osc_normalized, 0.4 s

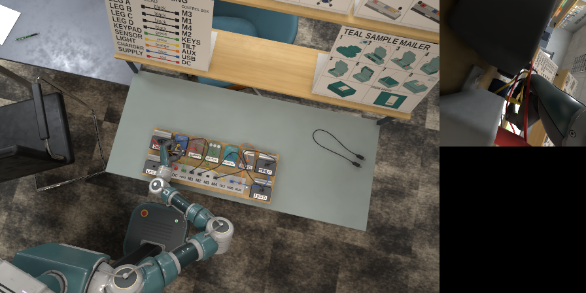R 544 -137 933, 77 -56 -32, 59 81 -1, 3, tips 17 33 107, 19 58 109, 6 44 74, -10 40 66, -22 40 59. Base. Camera 375 -365 2155, 16 4 -99, 23 -97 -1

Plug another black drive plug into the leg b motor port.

[-0.013, -0.014, -0.065, 0.000, 0.000, 0.000, 1.00, 0.017, 0.129, -0.084, 0.026, -0.115, -0.089, 0.000, -0.001, -0.023, 0.000, 0.001, -0.018, 0.002, 0.000, -0.019, 0.000, 0.000, 0.000]
